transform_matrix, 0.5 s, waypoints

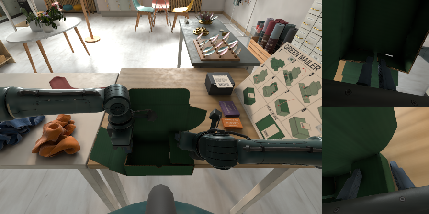R 433 -90 81, 67 19 -72, -1 -97 -26, 60. L 408 107 68, 1 0 -100, -100 0 -1, 14. Base. Head 0 43. Camera 111 -1 528, 73 0 -68, 0 -100 0
right matrix: 0.743 -0.007 0.670 0.433 -0.178 -0.966 0.187 -0.090 0.646 -0.258 -0.719 0.081; gripper: 0.060
left matrix: 0.000 -1.000 0.010 0.408 -1.000 0.000 0.000 0.107 0.000 -0.010 -1.000 0.068; gripper: 0.014
base: 0.000 0.000 0.000
head: 0.000 0.752

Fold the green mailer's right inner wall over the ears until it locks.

right matrix: 0.749 -0.006 0.663 0.434 -0.032 -0.999 0.028 -0.083 0.662 -0.042 -0.748 0.045; gripper: 0.019
left matrix: 0.001 -1.000 0.002 0.407 -1.000 -0.001 0.003 0.108 -0.003 -0.002 -1.000 0.061; gripper: 0.017
